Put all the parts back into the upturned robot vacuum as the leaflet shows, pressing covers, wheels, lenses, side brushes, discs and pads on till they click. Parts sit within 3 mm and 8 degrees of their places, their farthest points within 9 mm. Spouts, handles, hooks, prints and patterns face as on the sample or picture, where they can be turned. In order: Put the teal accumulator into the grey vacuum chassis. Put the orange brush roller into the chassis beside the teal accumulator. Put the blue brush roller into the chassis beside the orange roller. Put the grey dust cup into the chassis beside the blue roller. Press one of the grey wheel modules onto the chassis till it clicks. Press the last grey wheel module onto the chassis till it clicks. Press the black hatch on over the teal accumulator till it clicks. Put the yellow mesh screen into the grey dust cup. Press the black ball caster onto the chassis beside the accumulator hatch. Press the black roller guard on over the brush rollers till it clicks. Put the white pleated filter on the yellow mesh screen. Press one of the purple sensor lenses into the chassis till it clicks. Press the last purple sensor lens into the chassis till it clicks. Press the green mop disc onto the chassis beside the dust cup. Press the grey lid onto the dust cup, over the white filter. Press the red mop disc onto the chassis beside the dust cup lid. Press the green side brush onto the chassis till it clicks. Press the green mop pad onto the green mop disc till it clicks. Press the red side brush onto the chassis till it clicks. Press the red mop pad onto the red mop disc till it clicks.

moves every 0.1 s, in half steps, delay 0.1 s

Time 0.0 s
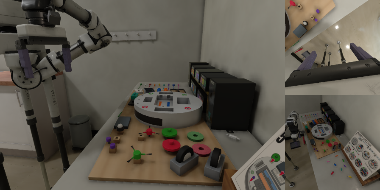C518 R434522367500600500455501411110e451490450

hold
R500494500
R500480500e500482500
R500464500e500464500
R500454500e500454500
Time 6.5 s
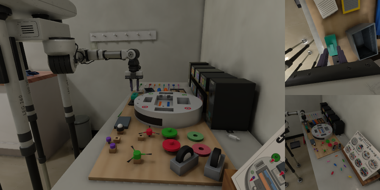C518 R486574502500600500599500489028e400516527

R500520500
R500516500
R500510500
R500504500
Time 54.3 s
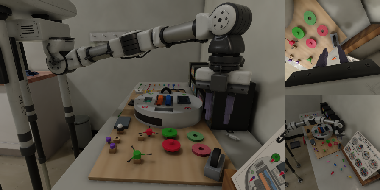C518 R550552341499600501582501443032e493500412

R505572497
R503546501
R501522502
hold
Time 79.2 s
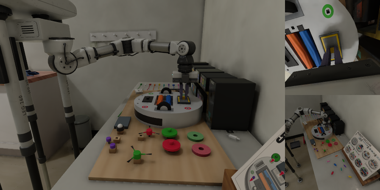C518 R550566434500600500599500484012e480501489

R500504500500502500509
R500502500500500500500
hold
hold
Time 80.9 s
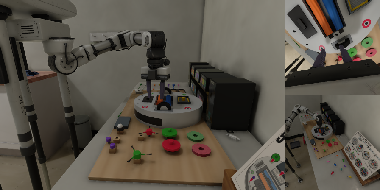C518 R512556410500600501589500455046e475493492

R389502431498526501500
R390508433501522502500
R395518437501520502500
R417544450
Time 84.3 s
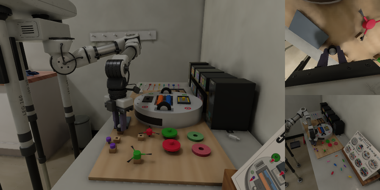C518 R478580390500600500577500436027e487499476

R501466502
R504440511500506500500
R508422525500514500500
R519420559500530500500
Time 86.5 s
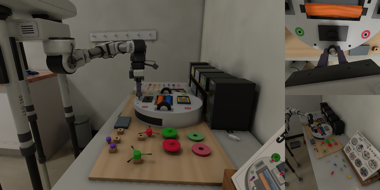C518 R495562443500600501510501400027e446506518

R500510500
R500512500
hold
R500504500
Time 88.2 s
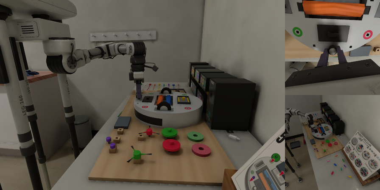C518 R495565443500600500510500400027e446507518

R500518500
R500522500
R500520500
R500528500
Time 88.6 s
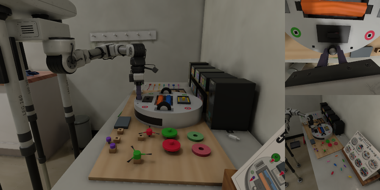C518 R495566443501600500510500400027e446508518

R500534500
R500534500
hold
R500534500
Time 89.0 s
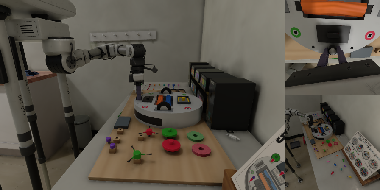C518 R495567443501600500510500400027e446508518

hold
R500530500
R500516500
R500504500499500503510
R498502501499500503509
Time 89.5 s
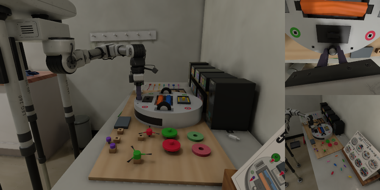C518 R495567443501600500510500400027e446508518

hold
hold
R500496500
R500476500
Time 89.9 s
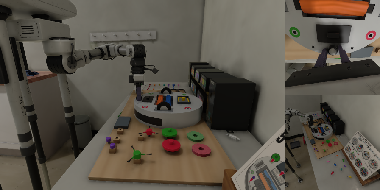C518 R495567443500600500510500400037e446508518

R503450501
R511422510500494500500
R523410523500486500490
R548432553500474500500
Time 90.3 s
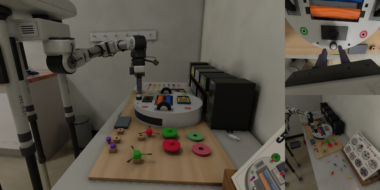C518 R496555445500600500513500401029e445504518

R572468578500460500500
R585492592500448500500
R587500595502442499500
R587502595502438499500
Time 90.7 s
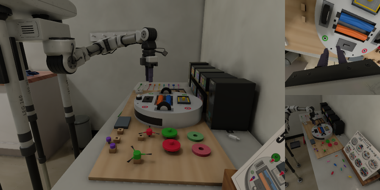C518 R511548461499600500542500409026e443499518

R587502595500436500500
R589502596500434500500
R589502596502432499500
R589500596502434499500
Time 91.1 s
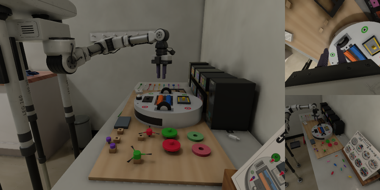C518 R529548481499600499579500438026e447499516

R587502595502438499500
R587508595502444499500
R586518593502450499500
R581542585502462499500
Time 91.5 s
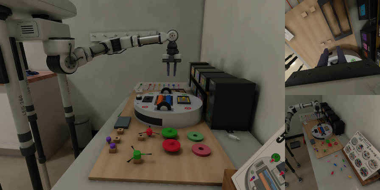C518 R547549501499600499597501477026e457499510

R569568573502474499500
R548590550
R529596529503496498500
R513578513
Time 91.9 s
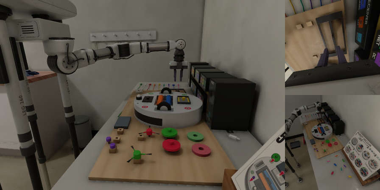C518 R559563514499600499600501493026e470507502

R505550504
R500522500
R500508500
hold
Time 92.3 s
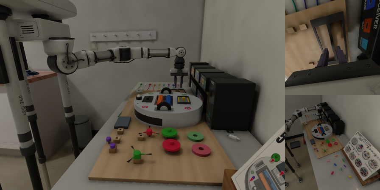C518 R560572515499600500600501493026e471513501

hold
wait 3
R502512499
R504524500
R504528500
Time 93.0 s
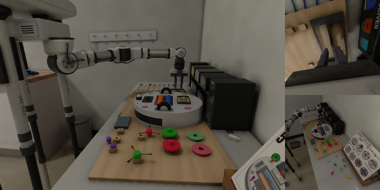C518 R560574515500600500600500493026e471513501

R503524501
R500520500
R500518500
hold
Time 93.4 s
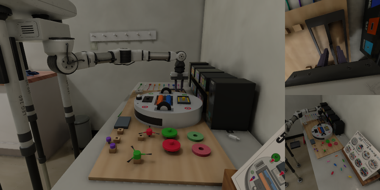C518 R560579515499600500600501493026e472516501

R500504500
hold
R500500500500500500474
hold
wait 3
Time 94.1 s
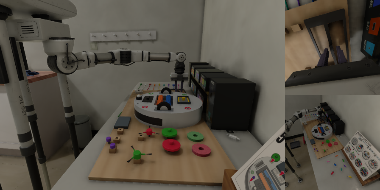C518 R561580515499600500600501493026e472517501

hold
hold
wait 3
R500486500
R500468500
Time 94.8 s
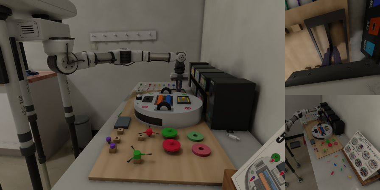C518 R561580515499600500600501493009e472517501

R498446497
R494428490
R489410474
R481402456500502500500
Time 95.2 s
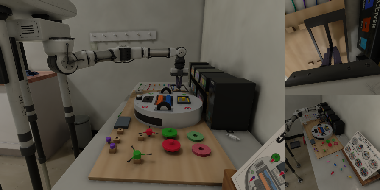C518 R560570514500600500600500493009e471512501

R469412432500504500500
R461430414498504501500
R454454399499504503500
R452474391499504503500
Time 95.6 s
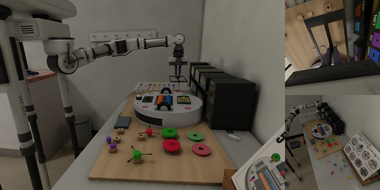C518 R554552501500600501600500491009e465501505

R451490390498504501500
R450498388498504501500
R449502386498506501500
R450502385
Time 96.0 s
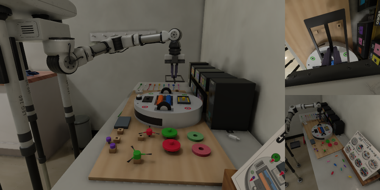C518 R544548479500600501599500488009e460497507

R450502385498504501500
R450502385500504500500
R450504388
R452514396498502501500
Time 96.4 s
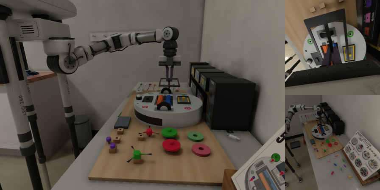C518 R534548455500600501599500484009e461495506

R467542424498502501500
R483568459
R494564485
R498544497
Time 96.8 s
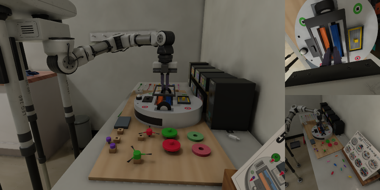C518 R527556438500600501599500483009e466497503

R500520500
hold
hold
hold
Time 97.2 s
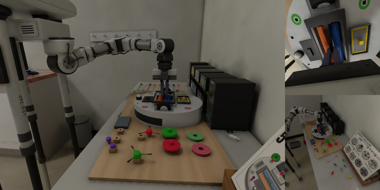C518 R527562438500600501599500483009e466499503

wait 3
R500502500
R499506498
R499510498
R500512500
hold
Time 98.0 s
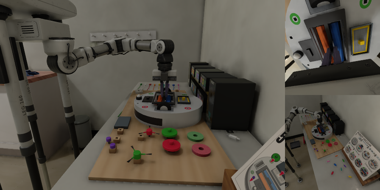C518 R527564438500600501599500483009e467500503

hold
R500500500
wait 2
R500506500
R500514500
R500522500
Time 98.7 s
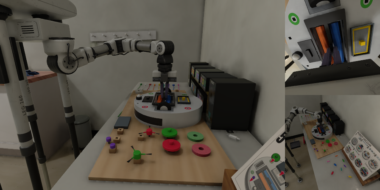C518 R527565438500600501599500483009e467501503

R500524500
R500532500
R500542500
R500542500
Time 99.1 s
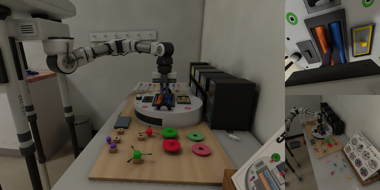C518 R527566438500600500599500483009e467502503

hold
hold
R500522500
R500506500501500502510
R500502500501500502509
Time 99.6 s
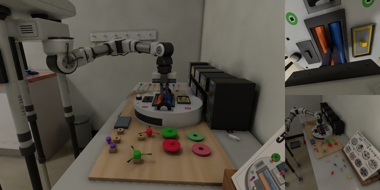C518 R527566438500600500599500483009e467502503

hold
hold
R500500500
hold
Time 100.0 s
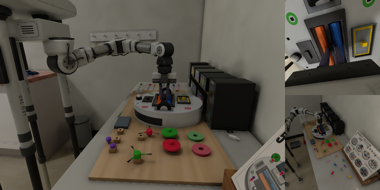C518 R527566438500600501599500483019e467501503

R500496500
R500476500
R499456505
R486452539500498500500
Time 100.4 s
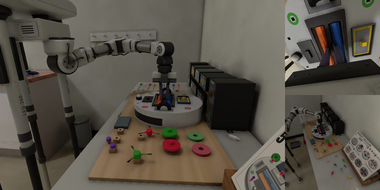C518 R527565438500600501599500483018e467500503

R473460576500494500540
R465478605500492500540
R461492614500490500540
R458500618498488501540
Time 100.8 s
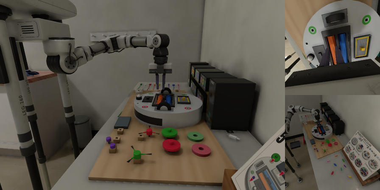C518 R522556451500600501599500487018e455496511

R458500618498488501534
R459500620500488500500
R459502620501488502500
R459502620501486502500
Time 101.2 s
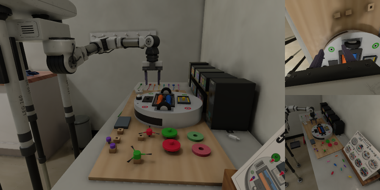C518 R513556476500600500600500495058e435498521

R459502620501486502500
R457500619500488500500
R458500618500488500500
R459500620502488499500
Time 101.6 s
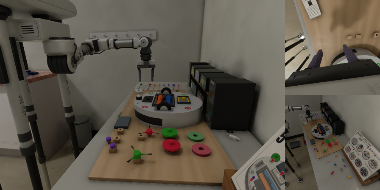C518 R504556501499600499600501505066e418500525

R459506620503490501500
R461524614501492502500
R465546602500494500500
R474570574
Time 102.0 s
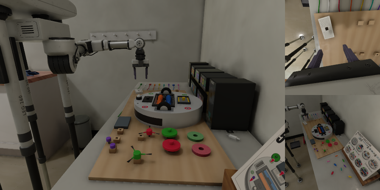C518 R495558526499600500599501512066e406502526

R484582544
R493568520
R499544505
R500520500
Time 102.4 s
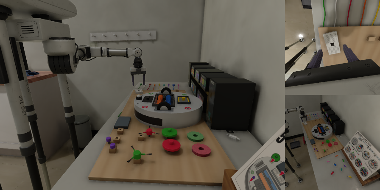C518 R491573537500600499599501513066e402510526

hold
hold
hold
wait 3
R502514499
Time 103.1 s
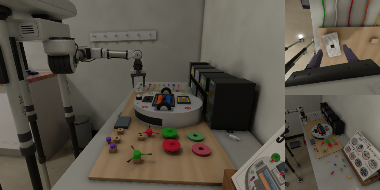C518 R491576537500600500599500513066e402511527

R502526499
R500528500
R500524500
R500522500
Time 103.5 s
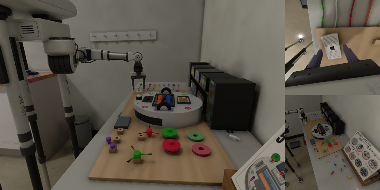C518 R491580537500600500599500513066e403513527

R500518500
R500510500
hold
hold
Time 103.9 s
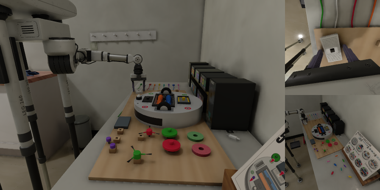C518 R491583536500600500599500513066e403515527

R500500500500500500480
hold
hold
hold
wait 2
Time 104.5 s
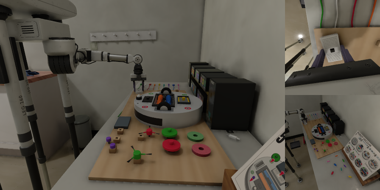C518 R491583536500600500599500513050e403515527

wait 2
R500484500
R502464499
R503438493
R507420484500502500500
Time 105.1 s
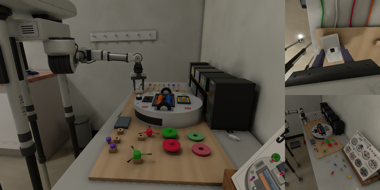C518 R491580536500600500599500513050e403513527

R519404465500504500500
R534402443500506500500
R548420416500508500500
R556446399498508501500
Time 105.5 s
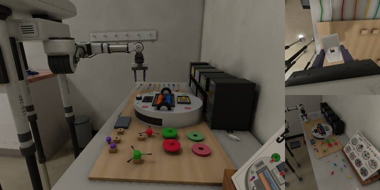C518 R495561530500600500599500511050e406504526

R562472389498510501500
R563490386500510500500
R564498385500512500500
R564500385500512500500
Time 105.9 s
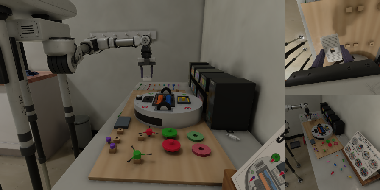C518 R508553507499600500600501504050e420498524

R565500382500512500500
R563500383499510498500
R564500385499510498500
R565500387499512498500
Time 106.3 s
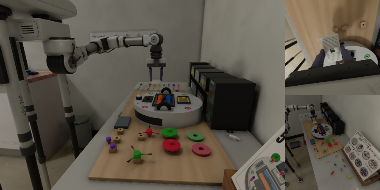C518 R523553480499600500600501495050e445497516

R564500385500512500500
R564500385500510500500
R564500385500508500500
R563502386499508498500
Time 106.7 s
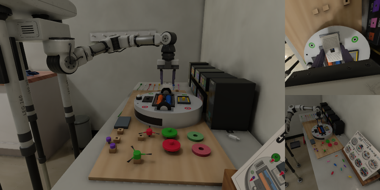C518 R535553459499600501599501488050e461497507

R558510394499506498500
R551520409
R534528443
R513530476
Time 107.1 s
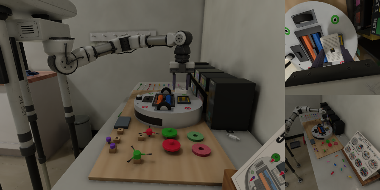C518 R548555437499600500599501484050e477498491

R502520496
hold
hold
hold
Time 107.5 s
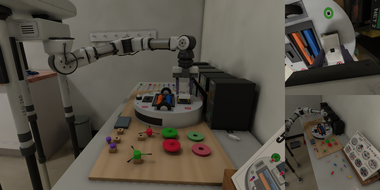C518 R550560434500600500599500484050e480501489

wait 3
R500504500
R500506500
R500512500
R500514500
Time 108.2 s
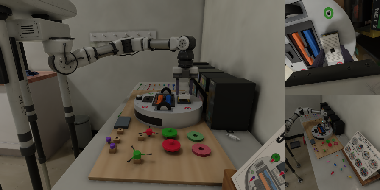C518 R550560434500600500599500484050e480501489

R500516500
R500516500
hold
R500504500
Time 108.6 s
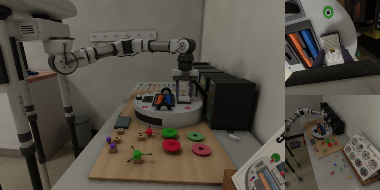C518 R550563434500600500599500484050e480502490

hold
hold
R500506500
R500512500500502500510
R500510500500502500509
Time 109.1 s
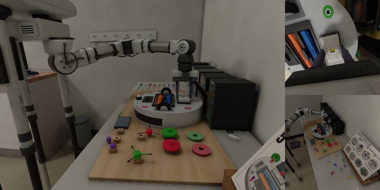C518 R550564434500600500599500484050e480503490

R500506500500500500500
hold
hold
hold
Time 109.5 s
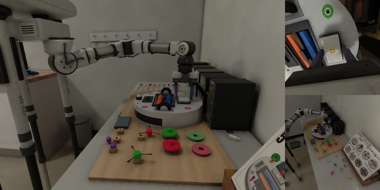C518 R550566434500600500599500483059e480503490

R500496500
R496478498
R489458490
R467452468
R440460442500500500475
